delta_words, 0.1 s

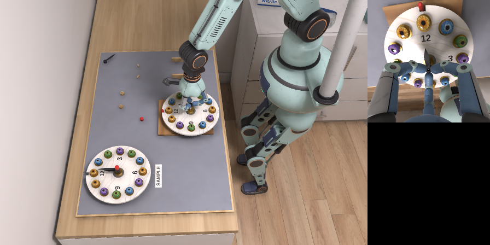R 31 1039 847, -1 100 0, 57 1 82, 10, tips 0 -13 133, 11 7 132, -10 7 132. Base. Camera 1126, 0 81 59, 100 0 0

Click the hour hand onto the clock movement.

R down 11 close 10t500518485i479484478m521487479 B500500500
